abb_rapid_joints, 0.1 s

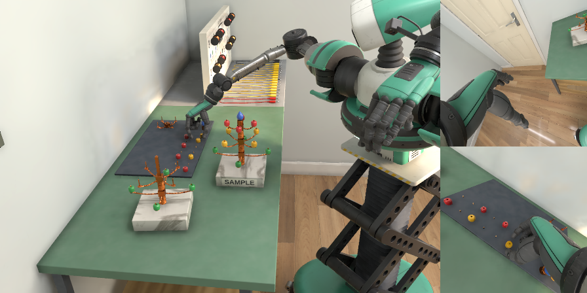R joints 89 115 -96 111 -99 34 -145, 401 -543 855, 13 22 -97, 87 -49 0, 17, tips 15 24 124, 16 69 125, 6 44 74, -10 41 66, -21 40 59. L joints 104 69 -41 121 89 -111 47, 401 269 1187, 0 0 -100, -100 0 0, 96, tips 15 12 123, 21 -106 124, 4 -106 125, -13 -107 122, -28 -104 102. Torso joints 204. Base. Camera 995 698 1537, -43 -77 -47, -86 51 -6
T_ROB_R: MoveAbsJ [88.5,114.6,-95.7,111.0,-99.0,33.9,-144.8], vmax, fine, tool0;
T_ROB_R: g_MoveTo 17.1;
T_ROB_R: Set_thumb [14.8,24.4,124.3];
T_ROB_R: Set_index [15.6,69.3,125.0];
T_ROB_R: Set_middle [6.2,43.7,74.3];
T_ROB_R: Set_ring [-10.2,40.6,66.1];
T_ROB_R: Set_little [-21.3,39.6,59.3];
T_ROB_L: MoveAbsJ [104.3,68.9,-41.4,120.7,89.0,-110.9,46.7], vmax, fine, tool0;
T_ROB_L: g_MoveTo 96.0;
T_ROB_L: Set_thumb [15.1,12.0,123.1];
T_ROB_L: Set_index [21.1,-105.7,124.2];
T_ROB_L: Set_middle [4.0,-106.2,125.3];
T_ROB_L: Set_ring [-12.5,-106.9,121.5];
T_ROB_L: Set_little [-28.1,-104.4,102.2];
Set_torso [204.0];
Set_base [0.0,0.0,0.0];

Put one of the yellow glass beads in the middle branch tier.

T_ROB_R: MoveAbsJ [87.9,113.9,-96.6,110.9,-100.5,32.5,-143.2], vmax, fine, tool0;
T_ROB_R: g_MoveTo 16.9;
T_ROB_R: Set_thumb [15.2,24.2,124.3];
T_ROB_R: Set_index [15.5,69.1,125.0];
T_ROB_R: Set_middle [6.3,43.2,73.9];
T_ROB_R: Set_ring [-10.4,40.8,65.4];
T_ROB_R: Set_little [-20.9,39.6,59.3];
